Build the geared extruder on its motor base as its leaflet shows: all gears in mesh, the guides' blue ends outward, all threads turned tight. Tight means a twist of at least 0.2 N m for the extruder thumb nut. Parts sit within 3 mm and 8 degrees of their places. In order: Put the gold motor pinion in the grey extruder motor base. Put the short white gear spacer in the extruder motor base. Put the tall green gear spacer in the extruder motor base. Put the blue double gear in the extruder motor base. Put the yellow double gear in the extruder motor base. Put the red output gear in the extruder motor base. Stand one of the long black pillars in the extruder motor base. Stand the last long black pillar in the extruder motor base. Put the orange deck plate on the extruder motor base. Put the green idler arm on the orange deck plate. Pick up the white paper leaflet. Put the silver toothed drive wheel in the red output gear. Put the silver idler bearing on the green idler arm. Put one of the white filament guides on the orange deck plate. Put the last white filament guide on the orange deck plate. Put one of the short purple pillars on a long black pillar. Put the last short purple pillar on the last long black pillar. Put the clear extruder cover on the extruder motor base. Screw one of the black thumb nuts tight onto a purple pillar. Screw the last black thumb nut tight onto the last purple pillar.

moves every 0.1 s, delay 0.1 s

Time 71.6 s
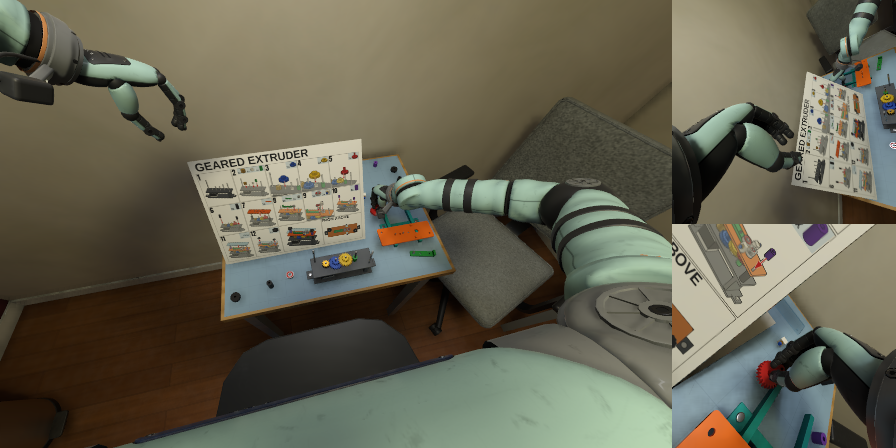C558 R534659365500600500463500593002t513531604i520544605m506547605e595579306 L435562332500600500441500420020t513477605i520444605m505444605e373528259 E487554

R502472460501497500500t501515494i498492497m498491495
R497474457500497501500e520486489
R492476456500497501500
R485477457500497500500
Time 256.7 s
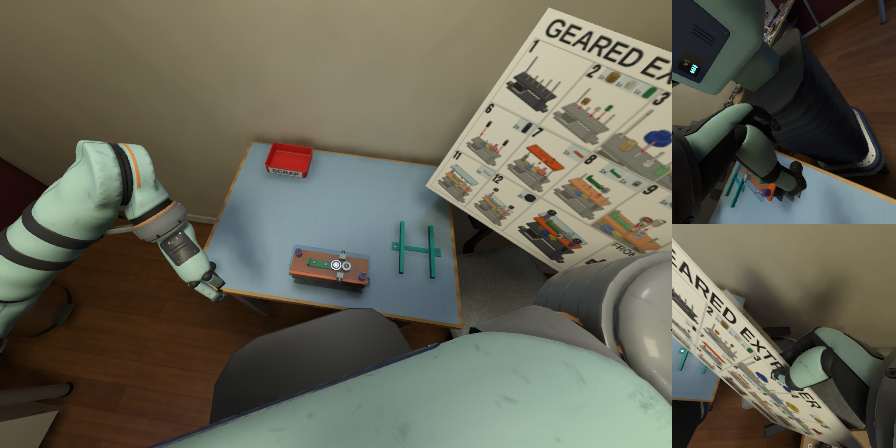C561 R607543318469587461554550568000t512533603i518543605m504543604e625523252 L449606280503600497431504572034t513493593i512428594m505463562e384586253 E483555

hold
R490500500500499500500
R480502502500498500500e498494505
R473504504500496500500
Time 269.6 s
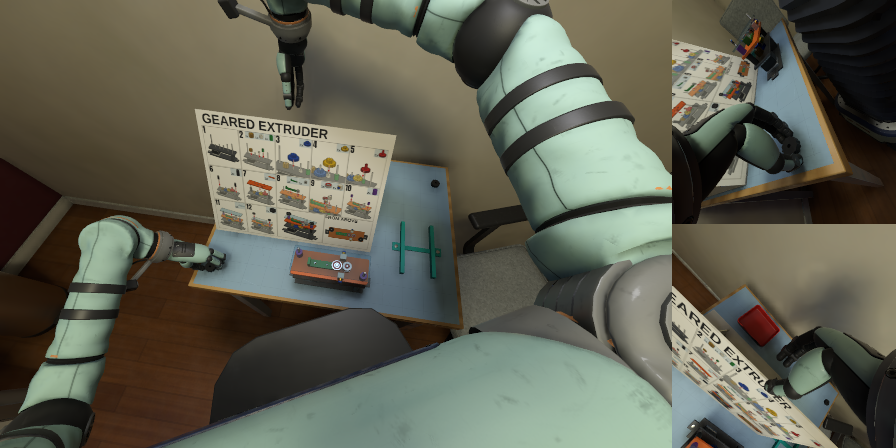C561 R479580362495587450510550586030t512518604i518560605m503561605e546536328 L425651301500600500402500481024t513480605i520443605m505444605e402614227 E483555

Lt500495500m500505500
Lt500498500i500501500m500501500
Lt500492498i500502499m500502498
Lt501487496i499504498m500505497
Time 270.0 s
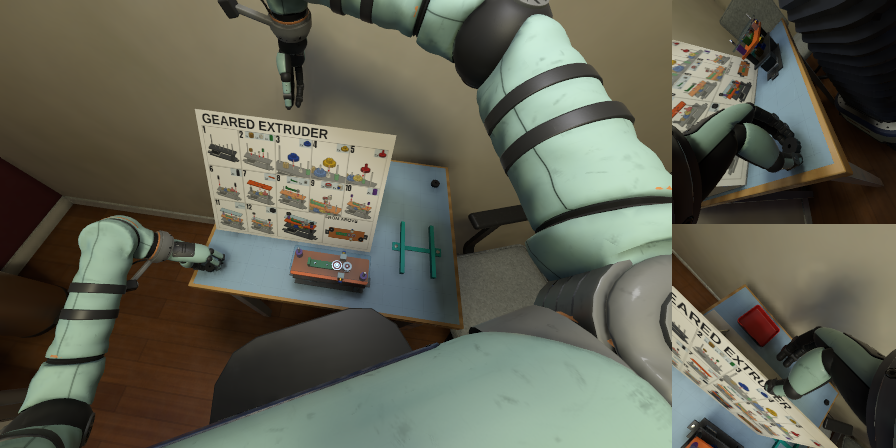C561 R479580362495587450510550586030t512518604i518560605m503561605e546536328 L425651301500600500402500481021t513479605i520445606m505445606e402614227 E483555

L501496500t501486496i499506498m500506497
L503484499500499500500t501486496i499507498m500508498
L507472498t501487497
L521469497500497500500
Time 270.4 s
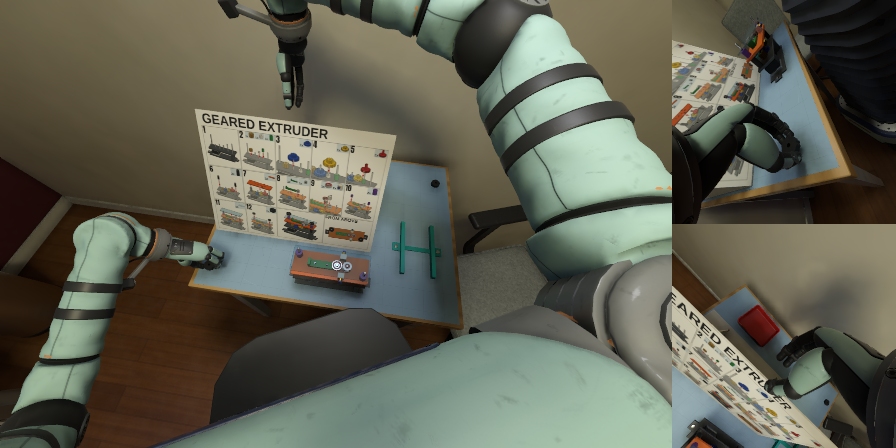C561 R479580362495587450510550586030t512518604i518560605m503561605e546536328 L426646301500600500402500480019t513477604i520445605m506445605e401613227 E483555

L536470495500494500500e503502503
L545473494499493499500e510506504
R502498499 L549476493499492499500e512506507
L549477493500492499500e514506509
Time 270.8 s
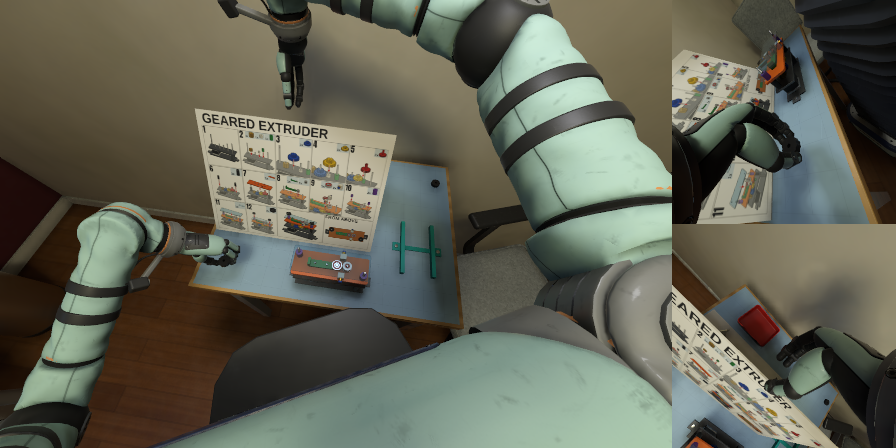C561 R479580362495587450510550586030t512518604i518560605m503561605e546536328 L445633298500600500405500469019t513477605i520446605m506446605e402613229 E483555

L549477494500492499500e516506513
L549477494500492499500e517505517
L549477493500492499500e519504520
L550477493500492499500e522503524
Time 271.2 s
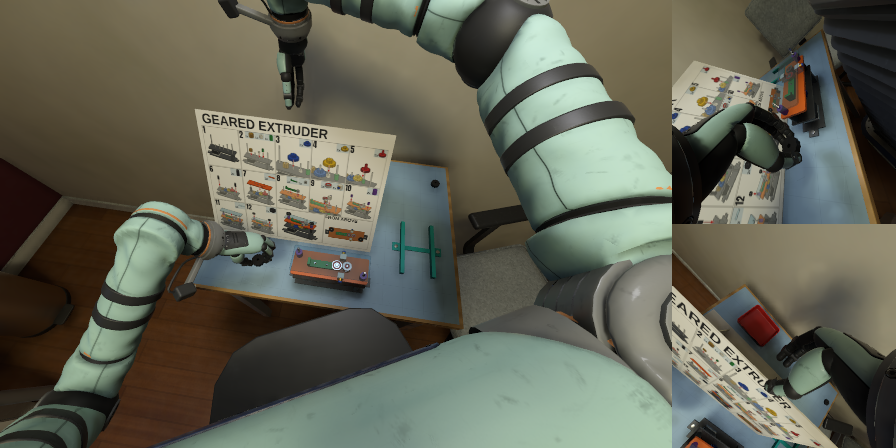C561 R479580362495587450510550586030t512518604i518560605m503561605e546536328 L464625296500600500409500459019t513477605i520446605m506446605e408615234 E483555

L550477493500492499500e526502527
L549477493500492499500e529500528
L549477493500492499500e524493534
L549476493500492499500e515481544
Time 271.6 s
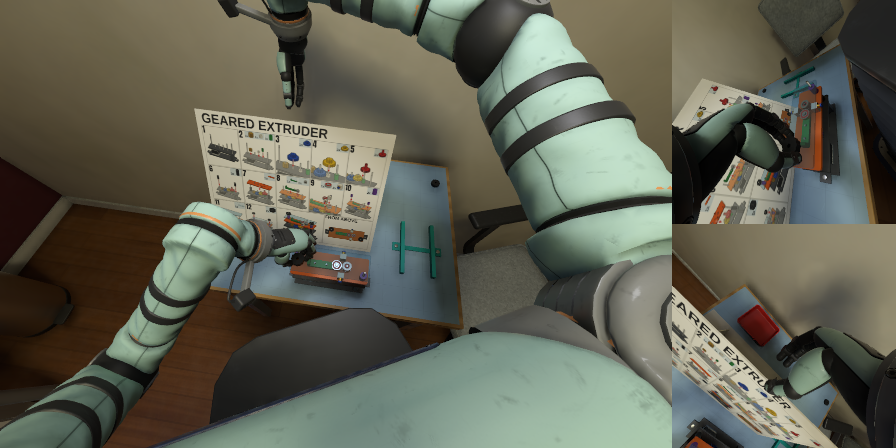C561 R479580362495587450510550586030t512518604i518560605m503561605e546536328 L489613293500600500415501447019t513477605i520446605m506446606e421615250 E483555

L549477493500492499500e512472551
L549481493500492499500e517467551
L546487493500493499500e520466545
L537504494500494499500e516480525
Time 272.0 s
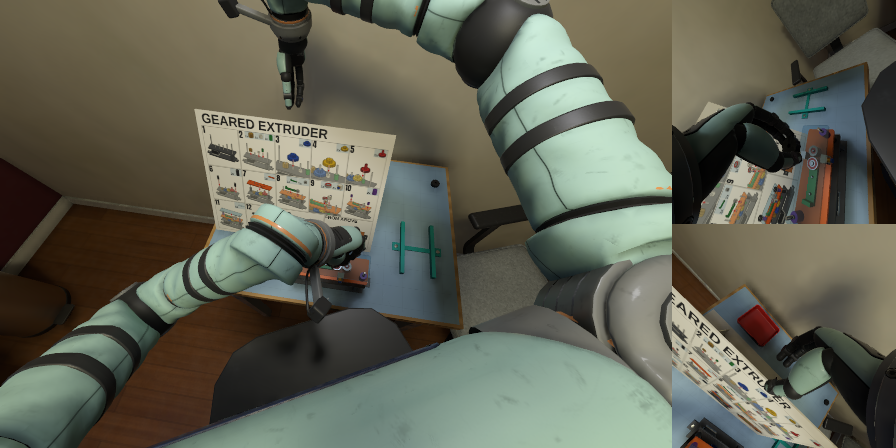C561 R479580362495587450510550586030t512518604i518560605m503561605e546536328 L508606290500600501422501438019t513477605i520446605m506446606e427605267 E483555

L525522496499496499500e511501501
L512527498
L503524498t502486496m499507497
L499514499
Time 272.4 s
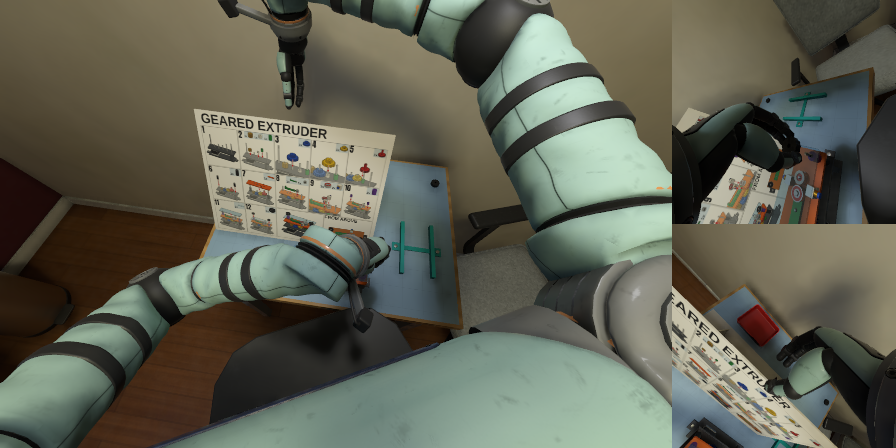C561 R479580362495587450510550586030t512518604i518560605m503561605e545536328 L517615289501600500425501434019t513477605i520446605m506446606e432602271 E483555

hold
L499500499
hold
hold
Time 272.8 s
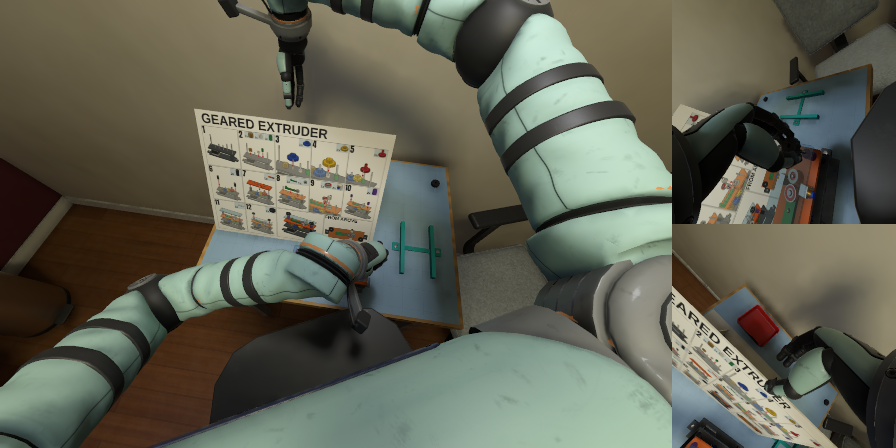C561 R479580362495587450510550586030t512518604i518560605m503561605e546536328 L517618289501600500425501434019t513477605i520446605m505446605e431603269 E483555

hold
hold
L499499500
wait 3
L499499498
L499500497
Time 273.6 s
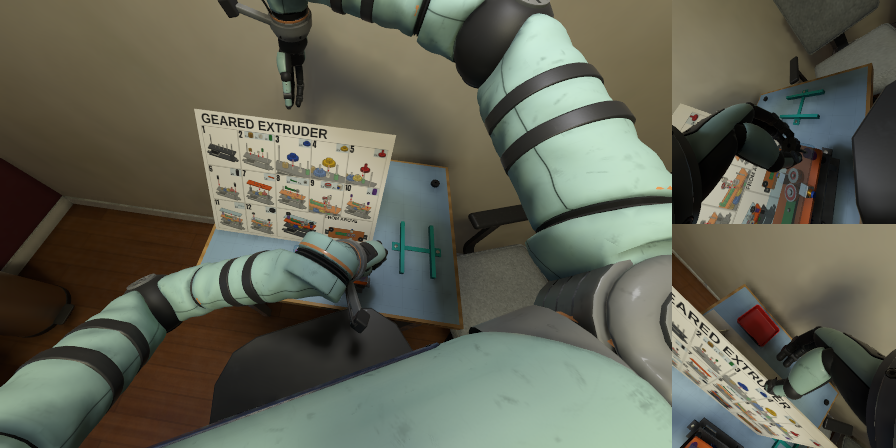C561 R479580362495587450510550586030t512518604i518560605m503561605e546536328 L517618289501600500425501434019t513477605i520446605m505446605e431604269 E483555

L500502497
L500503498
L500504499
L500504499
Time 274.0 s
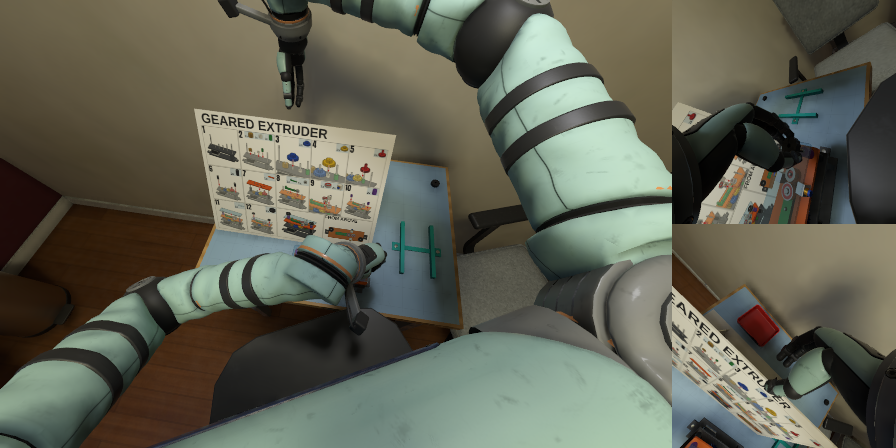C561 R479580362495587450510550586030t512518604i518560605m503561605e546536328 L517620288501600500425501434019t513477605i520446605m505446605e431604268 E483555

L500504499
L500504499
L500504499
L500504499
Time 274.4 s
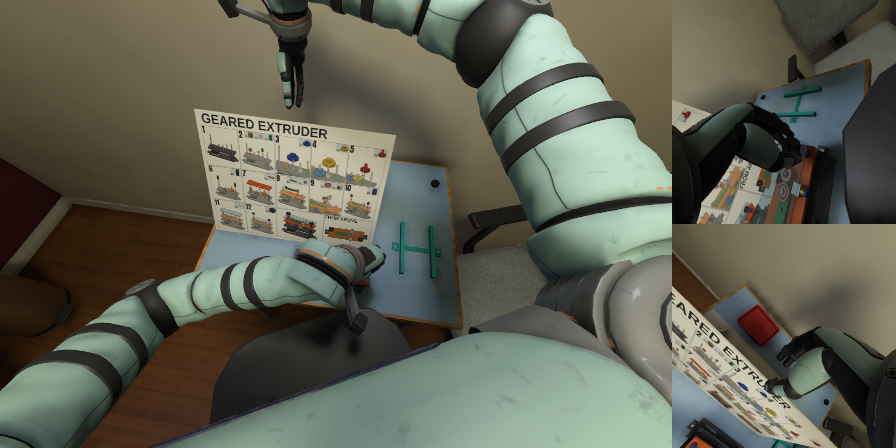C561 R479580362495587450510550586030t512518604i518560605m503561605e546536328 L517622289501600500425501434019t513477605i520446605m505446605e430605267 E483555

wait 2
Lt500487496
Lt500494499i499503500m500503499
L499499499t500501500i500499500m500499500
hold
L501500499t500502500i500499500m500499500
L505500503t500502500i500498500m500498500
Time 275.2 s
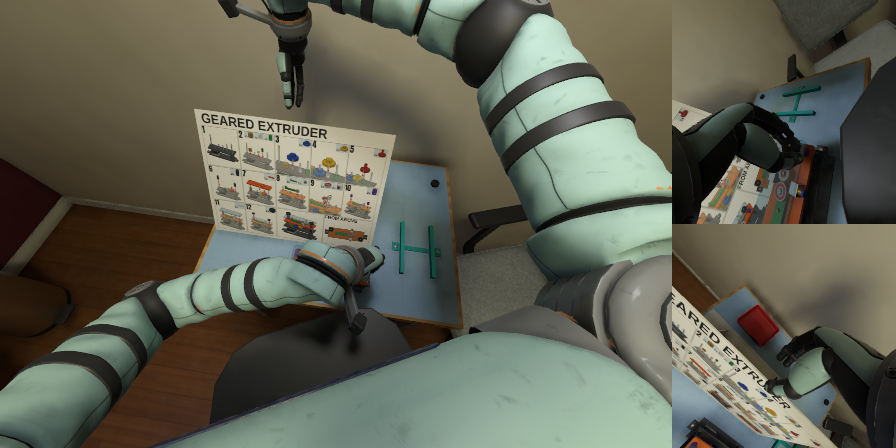C561 R479580362495587450510550586030t512518604i518560605m503561605e546536328 L517623289501600500425501434022t513479605i520444605m505444605e430605267 E483555

L508499508500499501500t500503500i500497500m500497500
L506498513t500507500i500491500m500490500
L502499516t499504499i500491500m500490500
L505499515
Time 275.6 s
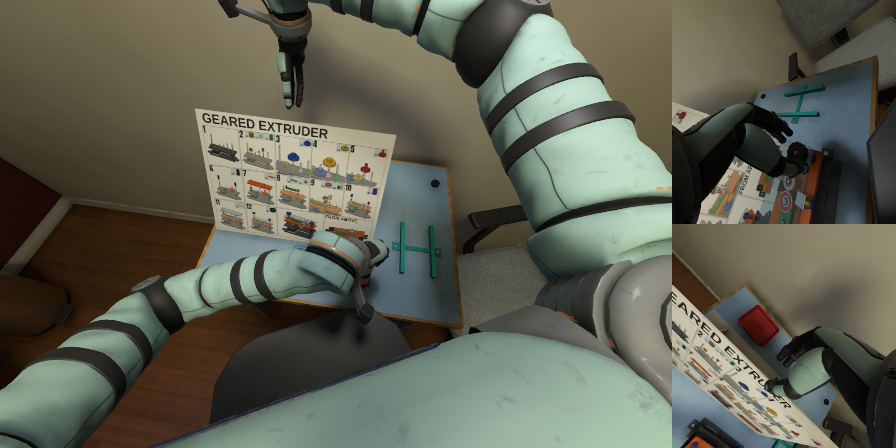C561 R479580362495587450510550586030t512518604i518560605m503561605e546536328 L519623293500600500425500434042t514493605i520439605m505439605e433604269 E483555

L511499512t498495499
L515498504t500492499
L516498496t503490500
L513498488t506491500
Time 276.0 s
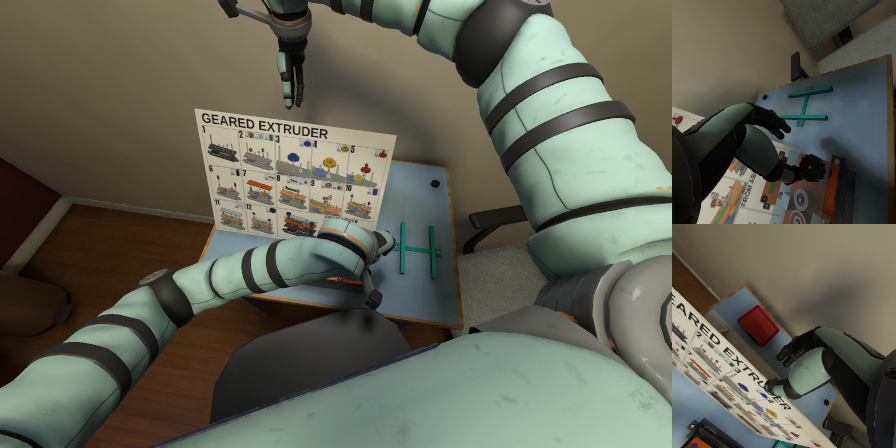C562 R479580362495587450510550586030t512518604i518560605m503561605e546536327 L523623297500600500425500434046t506492603i520434605m505433605e436602270 E483555

L507498482t510494501
L498499481500500500500t510500501
L489500485t508506502
L484500493t505509502
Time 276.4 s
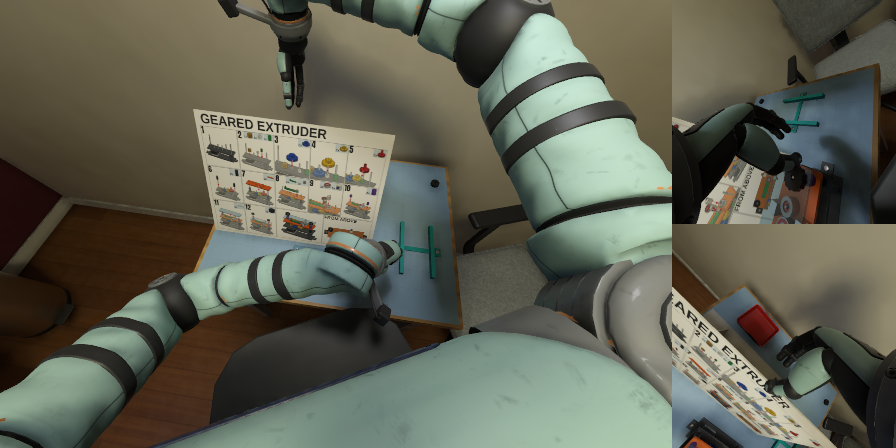C561 R479580362494587450510550586030t512518604i518560605m503561605e545535328 L524623290500600500425500434033t517479603i520434605m505433605e436604269 E483555

L483500502t500511502
L487499510t496510501
L493499515t494508500
L501499516t490502500
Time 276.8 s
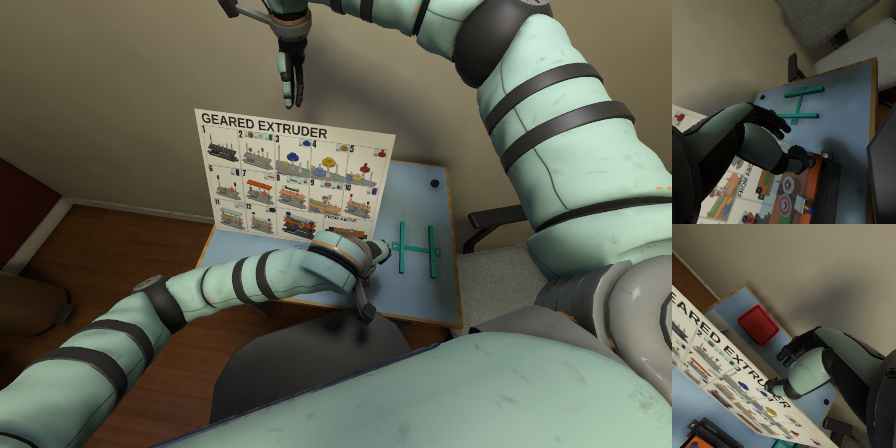C561 R479580362495587450510550586030t512518604i518560605m503561605e545536328 L519623293500600500425500434048t523494605i520434605m505433605e433604269 E483555

L509499513t489495500
L515499505t491489500
L518499497t497486500
L514498488t503485500
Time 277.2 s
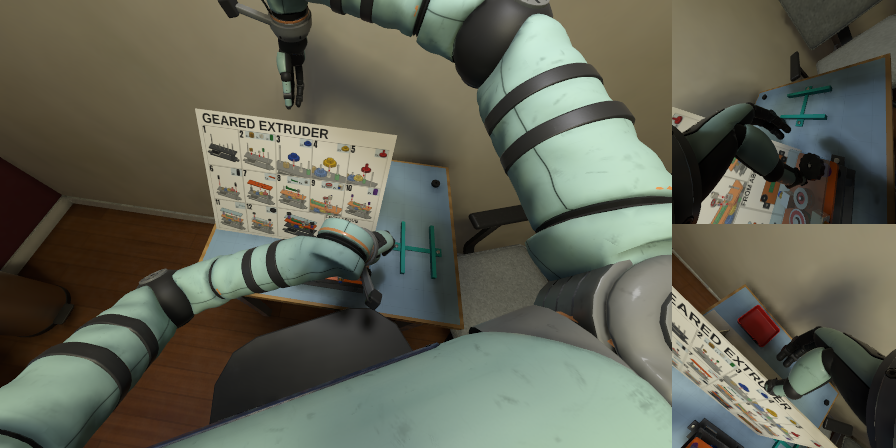C561 R479580362495587450510550586030t512518604i518560605m503561605e546536327 L523624297500600500425500434052t505497603i520434605m505433605e436602270 E483555

L507498482t508487500
L499499481t512494501
L490499484t512502502
L484499492t509508502
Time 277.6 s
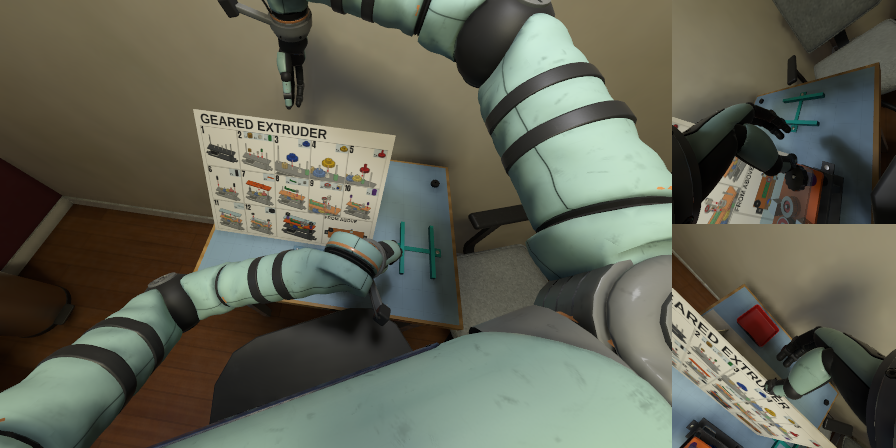C562 R479580362494587450510550586030t512518604i518560605m503561605e545535327 L524623291500600500425500434028t510474602i520434605m505433605e438604269 E483555

L482500500t506515503
L485500509t499519503
L491501516t495519502
L500501517t490515501
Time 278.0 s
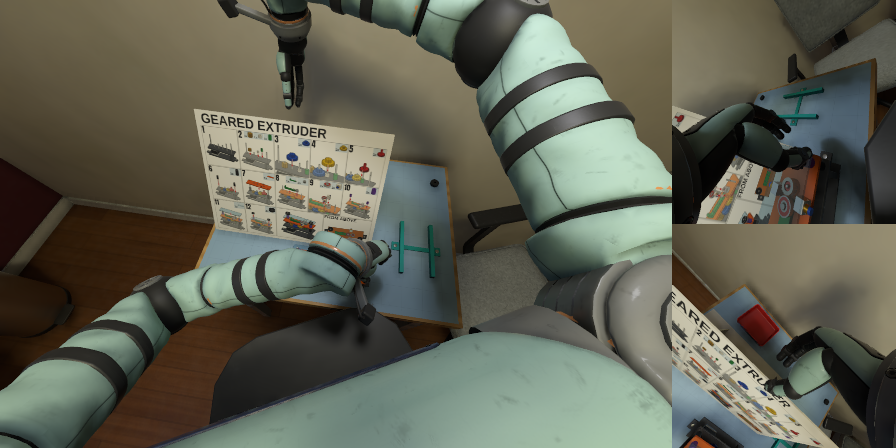C561 R479580362495587451510550586030t512518604i518560605m503561605e545536328 L519623293500600500425500434041t528487604i520434605m505433605e433604269 E483555

L508500515t488504500
L514499507t488494501
L517499499t489486501
L516499492t490479500
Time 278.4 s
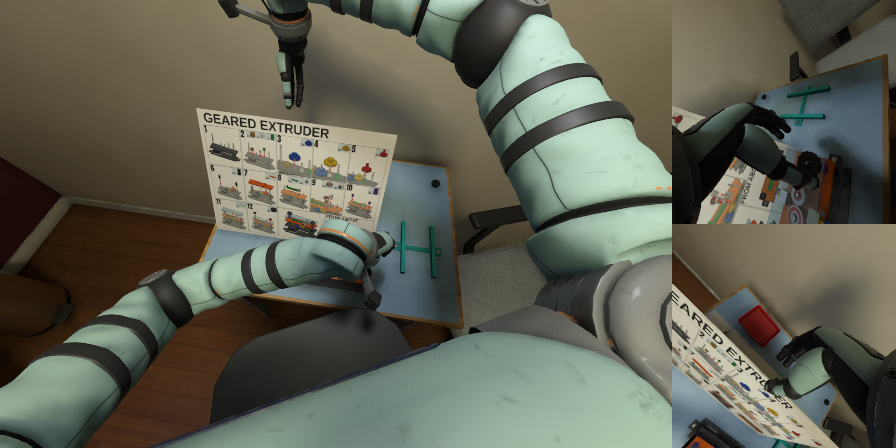C561 R480580362495587450510550586030t512518604i518560605m503561605e547536328 L523624296500600500425500434063t513509603i520434605m505433605e437603271 E483555

L512499487t498475500
L504499485t507474500
L497498485t516475500
L492498491t521478500
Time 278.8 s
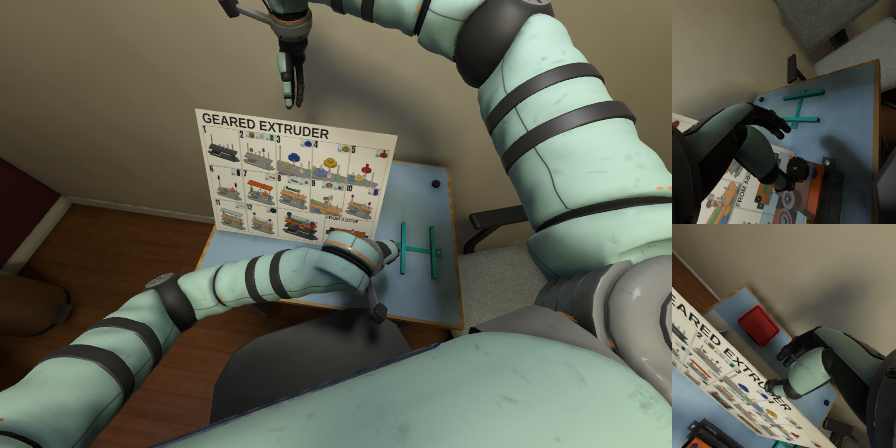C562 R480580362495587450510550586030t512518604i518560605m503561605e546535327 L523624291500600500424500434047t494493601i520434605m505433605e437604268 E483555

L490498498t523480500
L493498506t521482499
L498499513t519484498
L506499514t516485498
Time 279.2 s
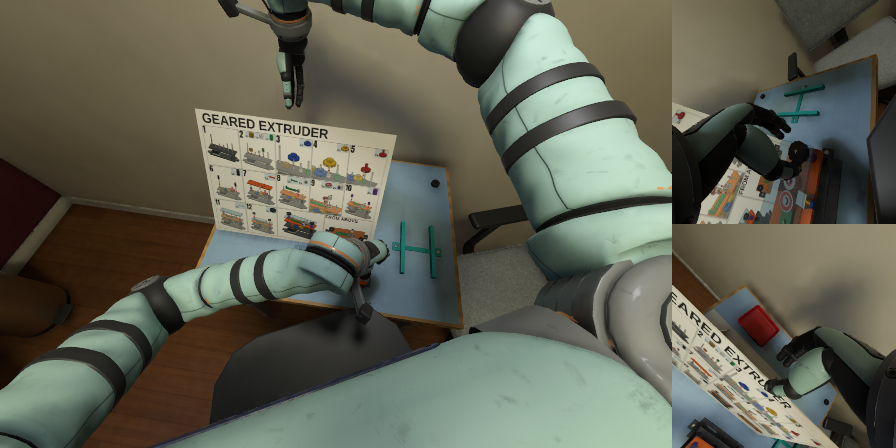C561 R480580362495587451510550586030t512518604i518560605m503561605e546535328 L519624293500600500425500434041t510487603i520434605m505433605e433604269 E483555

L514498511
L518498503t512489499
L517498495t505500501
L511498488t493511503
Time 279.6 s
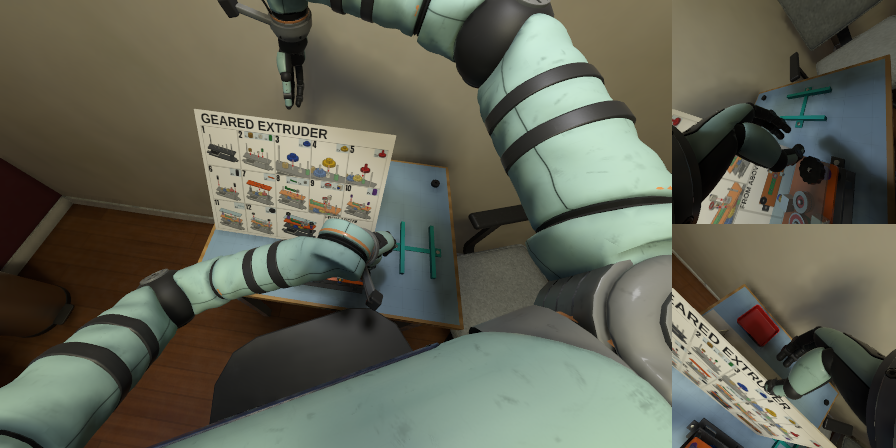C562 R479580362495587450510550586030t512518604i518560605m503561605e545535327 L524624296500600500425500434027t523473602i520434605m505433605e436602270 E483555

L504499484t490514503
L495499485
L489499488t495507500
L485499495
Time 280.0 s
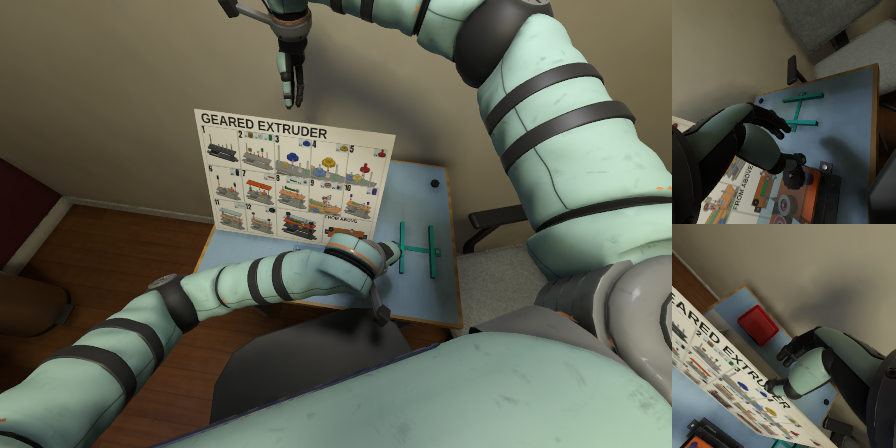C561 R479580362495587450510550586030t512518604i518560605m503561605e545536328 L524624291500600500425500434036t517482604i520434605m505433605e438604269 E483555

L483499500t494508500
L483499498t493506500
L486499495t491503500
L493499495t497500500
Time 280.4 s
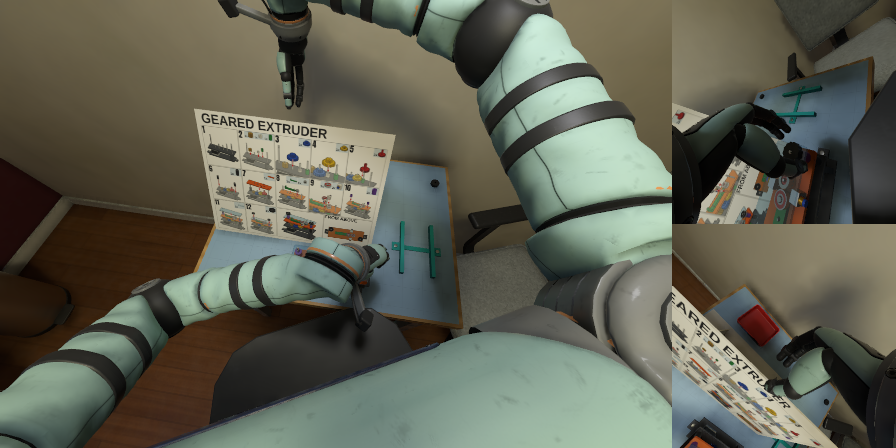C561 R479580362495587450510550586030t512518604i518560605m503561605e545536328 L518624290500600500425500434044t512490605i520434605m505433605e432605268 E483555

L498499497t501498500
hold
Lt502498500
L501498500
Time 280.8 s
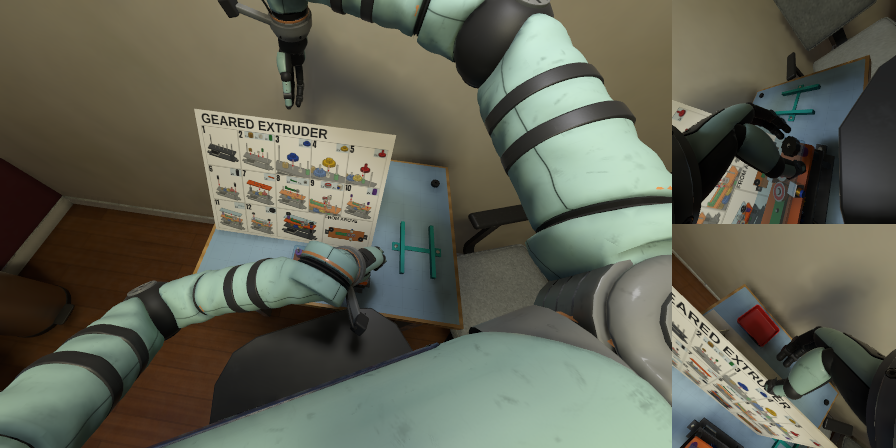C561 R479580362495587450510550586030t512518604i518560605m503561605e545536328 L517624289500600500425500434043t512489604i520434605m505433605e430605267 E483555

L504498504
L508499508
L505499511
L500498514
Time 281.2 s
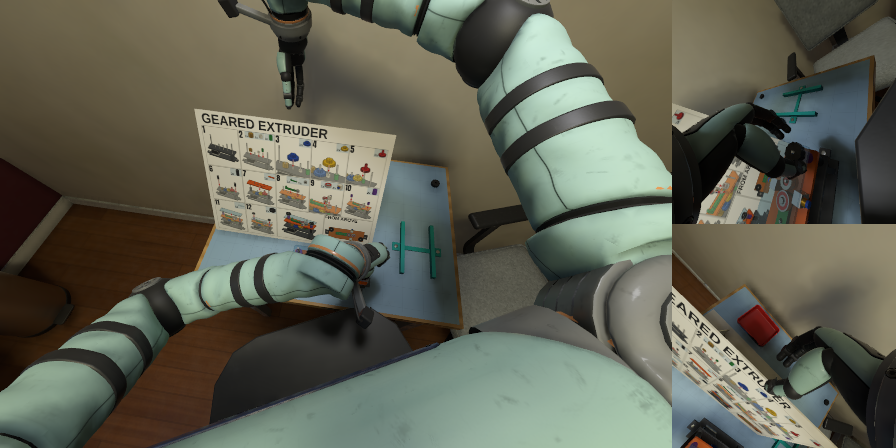C561 R479580362495587450510550586030t512518604i518560605m503561605e546536328 L519624292500600500425500434047t513492605i520434605m505433605e433604268 E483555

L504499515t500495500
L510499511t500493500
L515498503t502491500
L517498496t504491500
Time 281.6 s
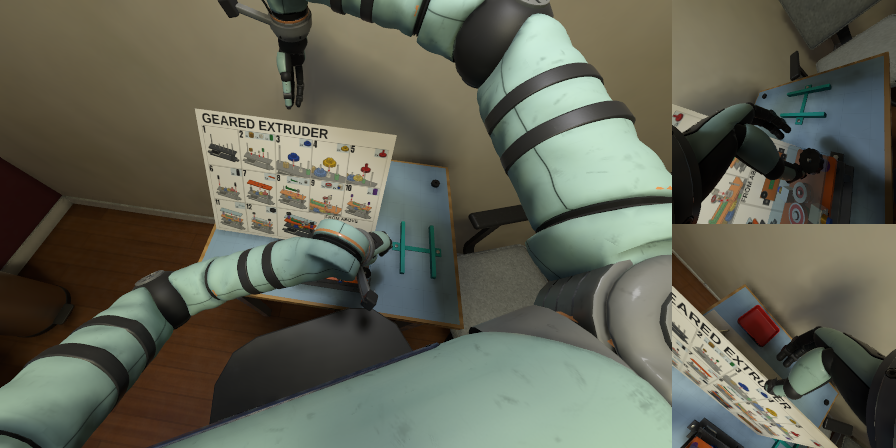C561 R479580362495587450510550586030t512518604i518560605m503561605e546536327 L523624297500600500425500434045t508491604i520434605m505433605e436602270 E483555

L513498488t506492500
L506499482t508496500
L497499482t508501501
L489499486t506505501
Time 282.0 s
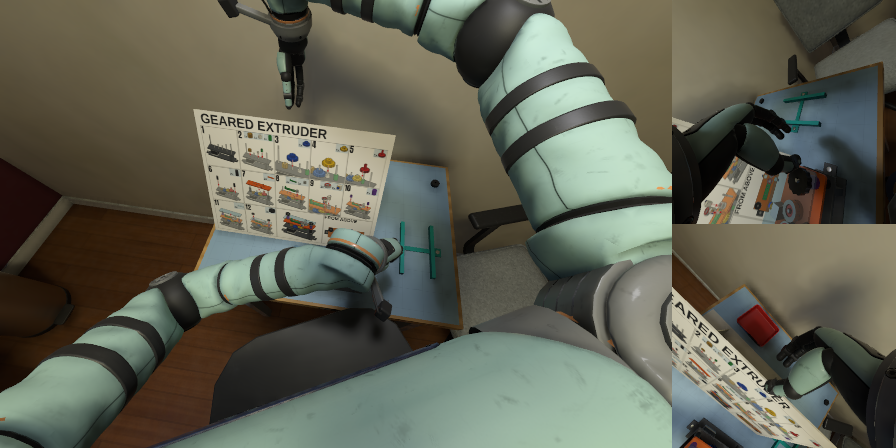C561 R479580362495587450510550586030t512518604i518560605m503561605e545535327 L525624292500600500425500434034t513480604i520434605m505433605e438603270 E483555

L484500493t502507501
L482500502t499508501
L486499512t495509500
L492499520t493507500
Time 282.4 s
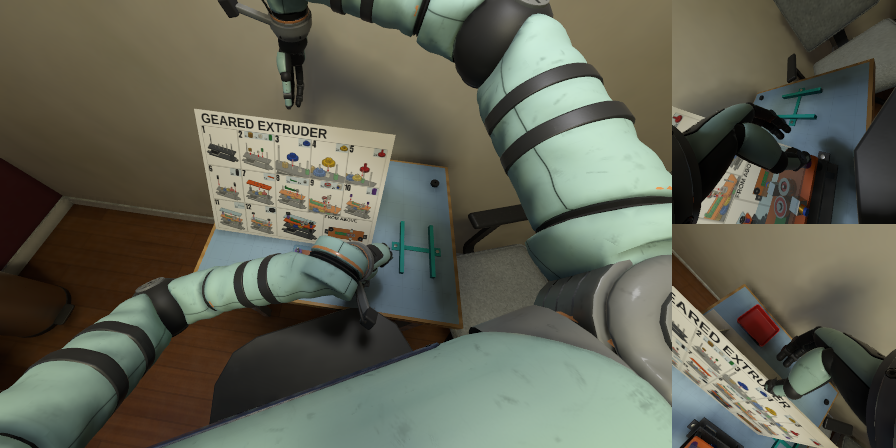C561 R479580362495587450510550586030t512518604i518560605m503561605e545536328 L520624291500600500425500434041t523487605i520434605m505433605e433605268 E483555

L503499521t492501500
L513499517t491494500
L520498506t494491500
L522498495t496491500
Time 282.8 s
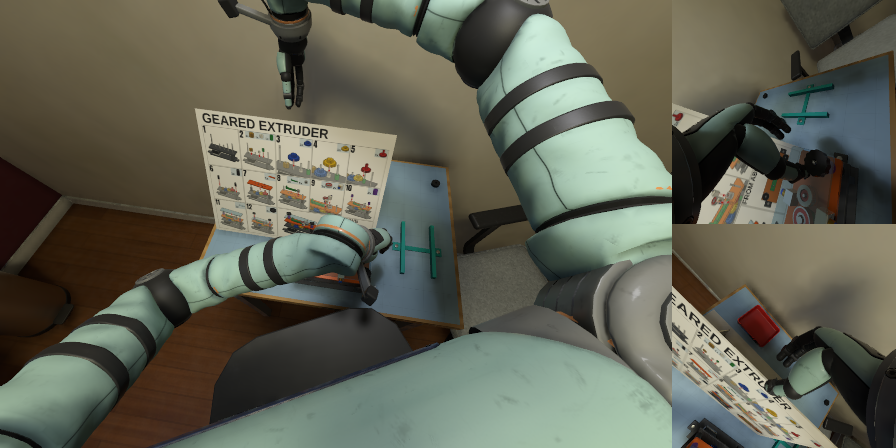C561 R479580362495587450510550586030t512518604i518560605m503561605e546536327 L522624299500600499425500434048t512493604i520434605m505433605e435602271 E483555

L515498485
L506498479t501498500
L495498479t503500500
L485499484
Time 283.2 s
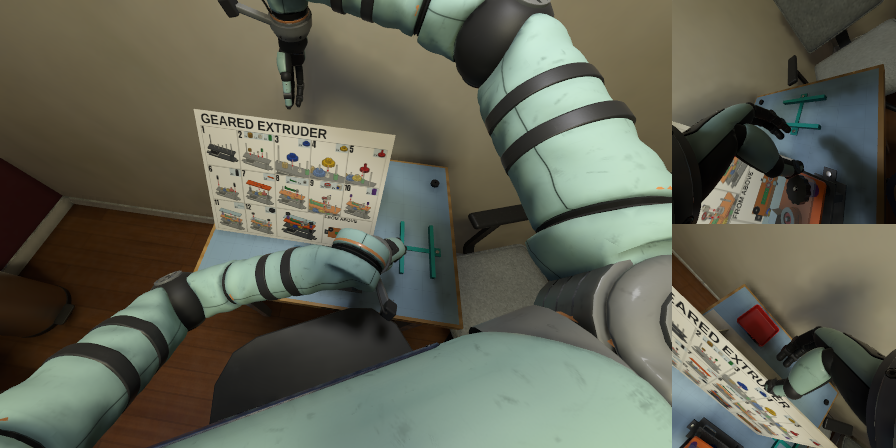C561 R479580362495587450510550586030t512518604i518560605m503561605e545536328 L527624291500600500425500434040t511486604i520434605m505433605e439604269 E483555

L480499494
L479499503t500503500
L484499513t497503500
L492499521t493501500
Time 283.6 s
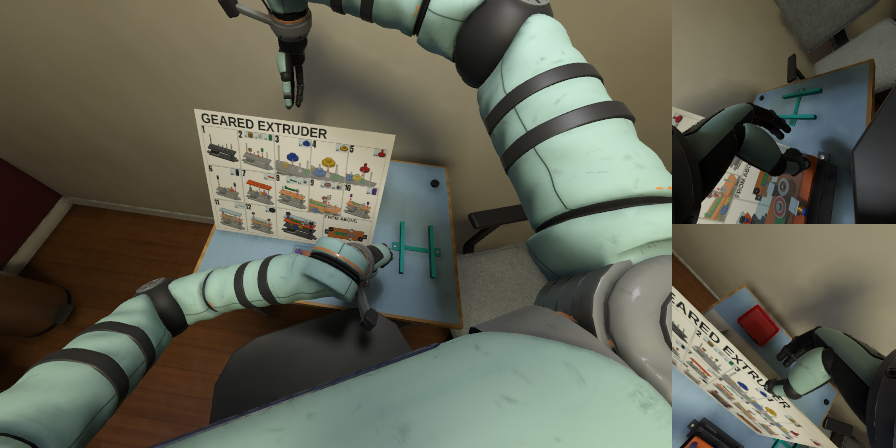C561 R479580362495587450510550586030t512518604i518560605m503561605e545536328 L519624292500600500425500434046t518492605i520434605m505433605e432604269 E483555

L503499521t493497500
L513499517t493492500
L520498506t497494500
L521498495t501497500
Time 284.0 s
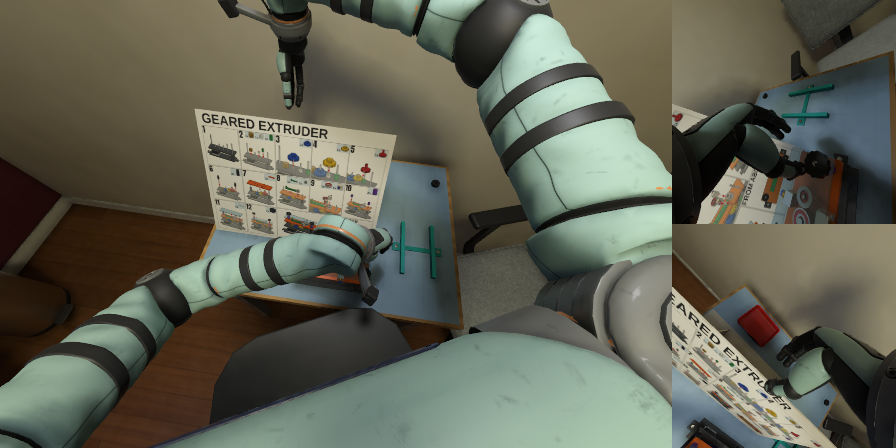C562 R479580362495587450510550586030t512518604i518560605m503561605e546536327 L522624298500600499425500434043t510489605i520434605m505433605e435602270 E483555

L514498485t503499500
L505498479
L495499479
L486499484e486503496
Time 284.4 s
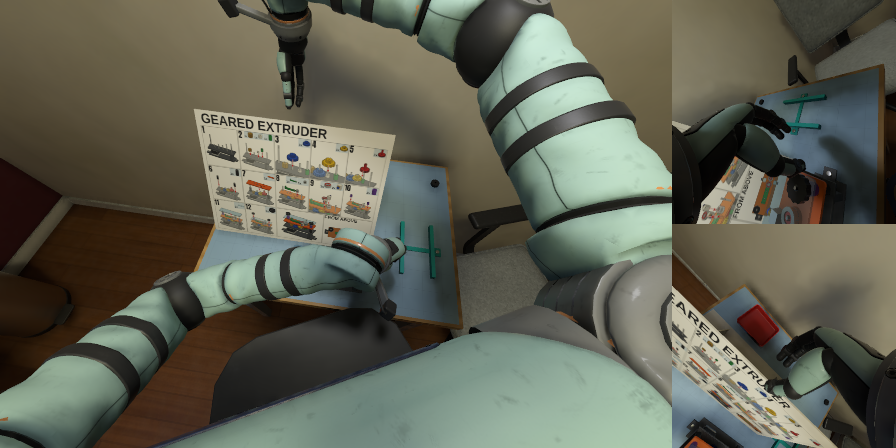C561 R479580362495587450510550586030t512518604i518560605m503561605e545535328 L527624292500600500425500434042t512487605i520434605m505433605e440603270 E483555

L481499493t500501500
L479499501
L482498500
L487498496t495501500
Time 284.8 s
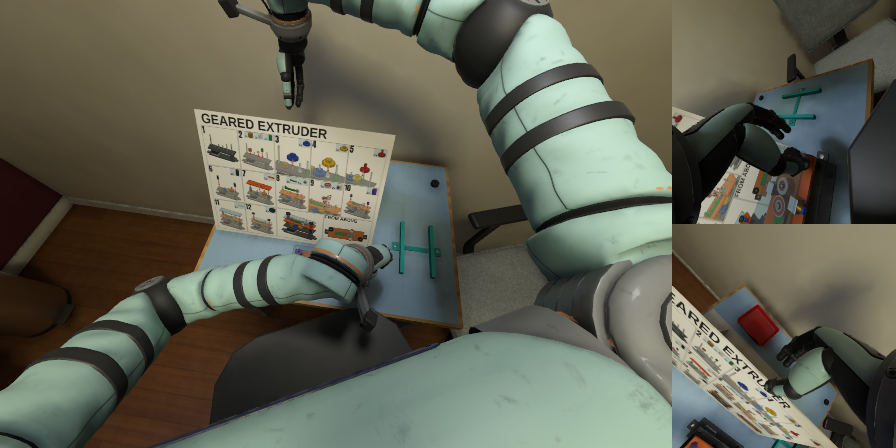C561 R479580362495587450510550586030t512518604i518560605m503561605e545536328 L519624290500600500425500434043t514488605i520434605m505433605e431604268 E483555

L493499495t498500500
hold
hold
hold
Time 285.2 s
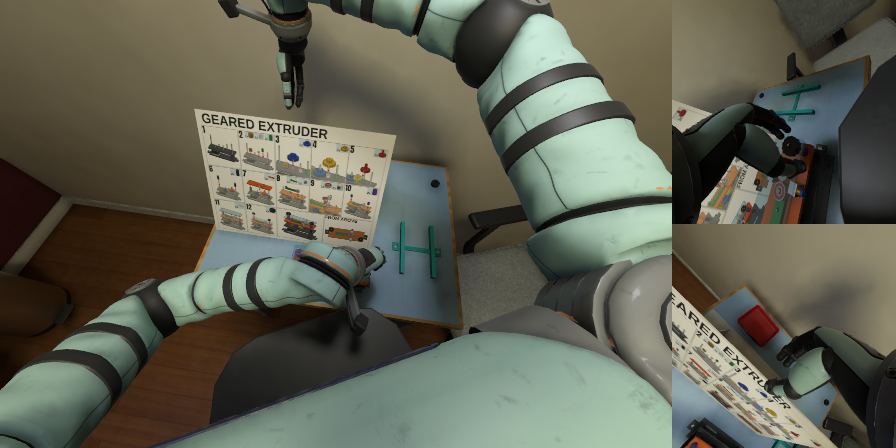C561 R479580362495587450510550586030t512518604i518560605m503561605e546536328 L517624289500600500425500434043t512489605i520434605m505433605e430605267 E483555

L500499499t500497500i500503500m500503500
L500500499t500495500i500505500m500505500
Li500505500m500505500
Lt500495500i500505500m500505500
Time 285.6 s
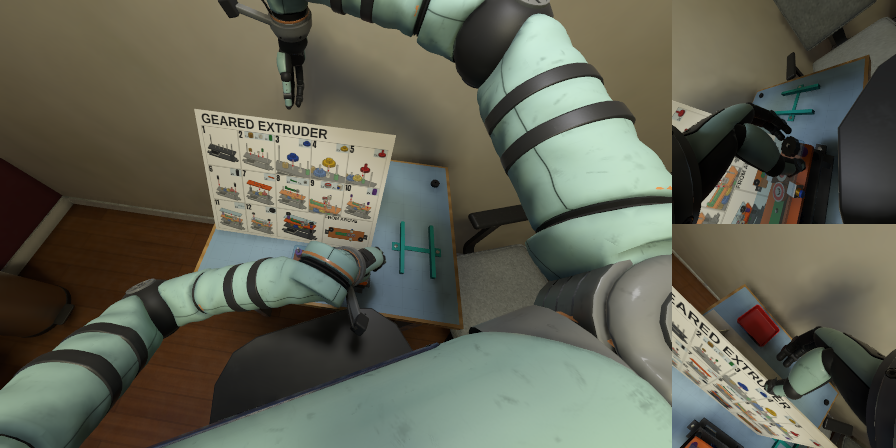C561 R479580362495587450510550586030t512518604i518560605m503561605e546536328 L517624289500600500425500434035t512485605i520438605m505437605e430605267 E483555

Lt500495500i500505500m500505500
Lt500495500i500505500m500505500
Lt500495500i500505500m500505500
Lt500495500i500505500m501505500
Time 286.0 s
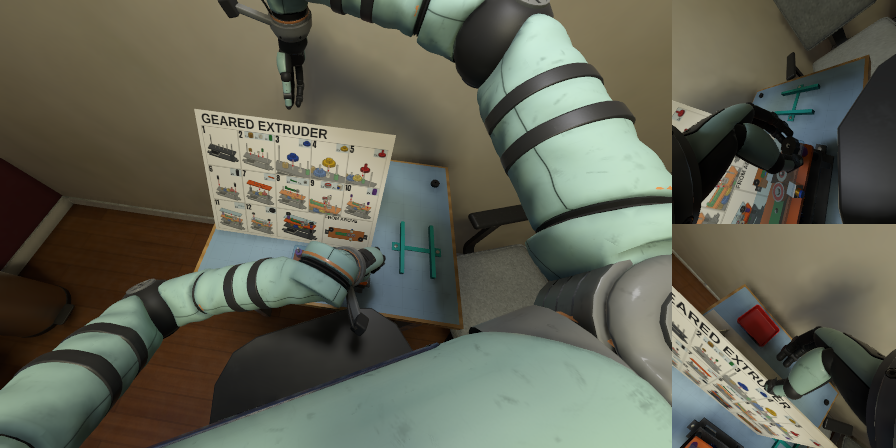C561 R479580362495587450510550586030t512518604i518560605m503561605e546536328 L517624289500600500425500434024t513480605i520443605m505443606e430605267 E483555

Lt500495500i500505500m501505500
L500499499500501500500t500500499i500501500m500506500
L500499499500507500500t501491497i499505498m500504498
L499499499501514500500t502481494i498509497m499507496
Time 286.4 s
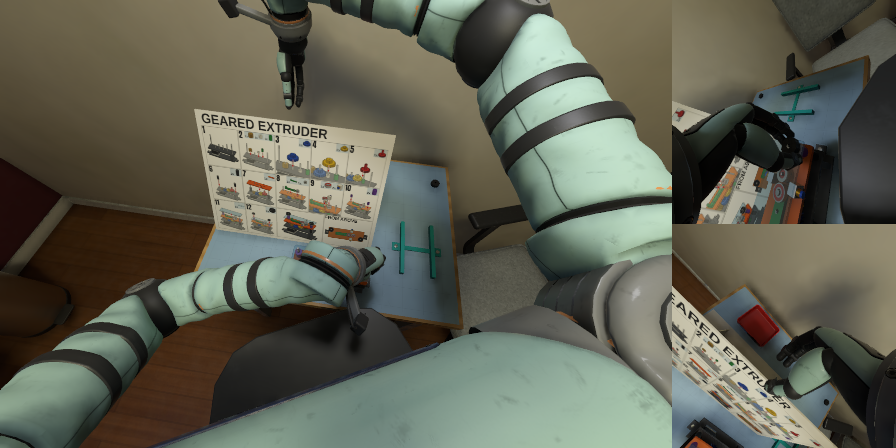C561 R479580362495587450510550586030t512518604i518560605m503561605e546536328 L517624289500600500424500436021t512479605i520445606m505446606e430605267 E483555

L499499499500517500500t503474491i498512496m499510495
L500498499500517500500
L500498499500517500500t501476492i498512496m500510496
L500498499500517500500
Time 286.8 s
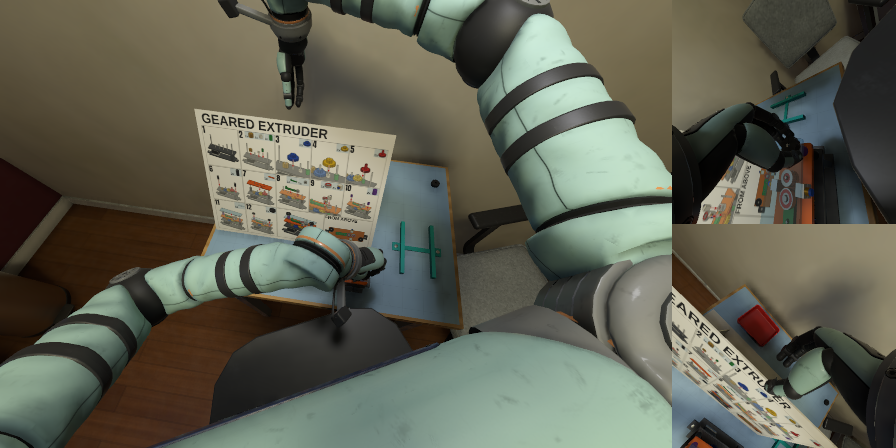C561 R479580362495587450510550586030t512518604i518560605m503561605e546536328 L517624289500600500410500457017t515476604i520446605m504447605e426601271 E483555

L501498499500517500500t499477492
L500498498500516500500
L500498498500516500500
L501498499500517500500
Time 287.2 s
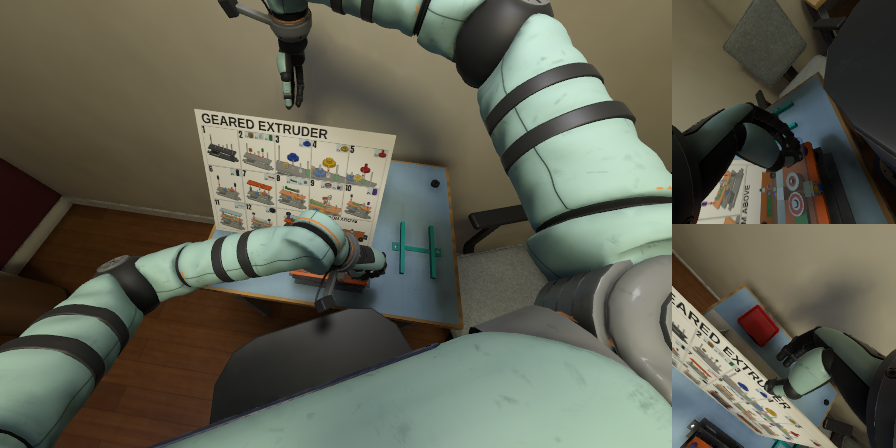C561 R479580362495587450510550586030t512518604i518560605m503561605e546536327 L517624288500600500401500484018t515476604i520446605m505447605e424595275 E483555

L500498498500517500500t498477491
L500498498500517500500
L500498498500517500500
L500498498500517500500
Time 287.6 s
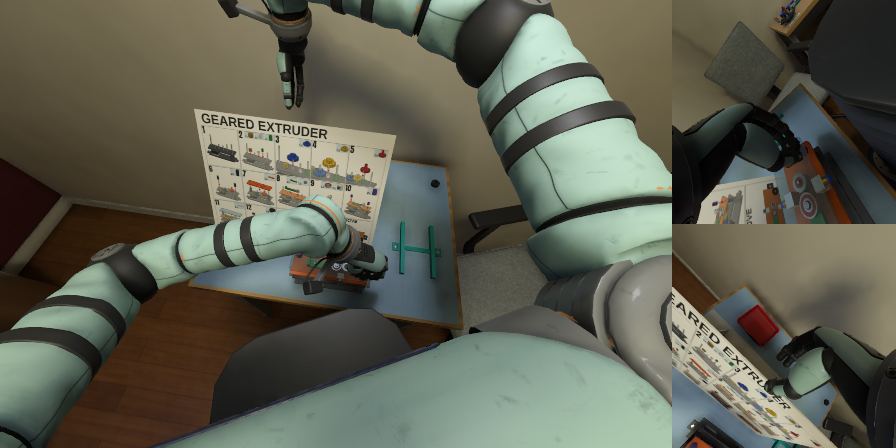C561 R479580362495587450510550586030t512518604i518560605m503561605e546535327 L517624288500600500400500507018t515476604i519446605m505447605e424593277 E483555

L500498498500517500500e506496504
L500498498500517500500
L500499498500517500500
L500498498500517500500t497477491
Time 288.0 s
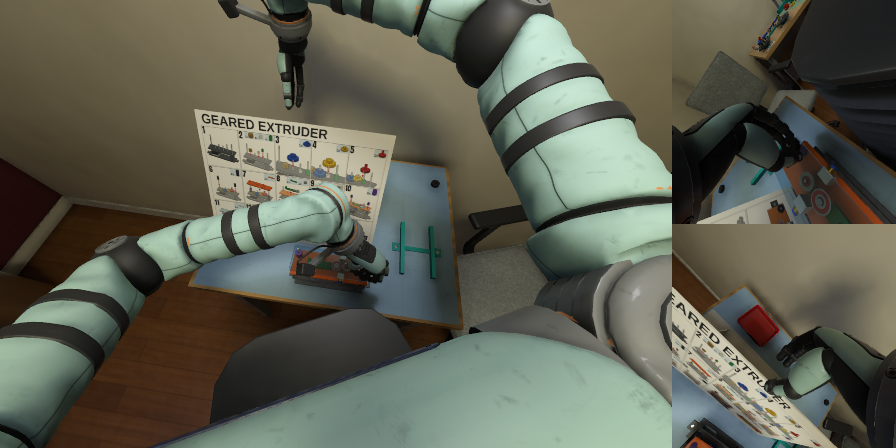C561 R479580362495587450510550586030t512518604i518560605m503561605e546536327 L517624288500600500407500536018t514476604i519446605m505447605e427590280 E483555

L500498498500517500500
L500499498500516500500
L500498498500510500500
hold
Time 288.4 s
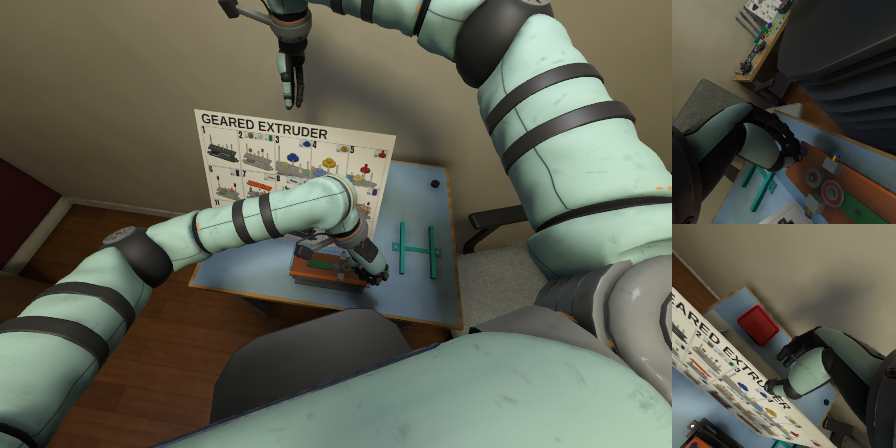C561 R479580362495587450510550586030t512518604i518560605m503561605e546536327 L517624288501600500416501554018t514477604i519446605m505447605e430588282 E483555

hold
L500499498501508501500t497477491i499512496
L500499498501515501500
L500498498500517500500
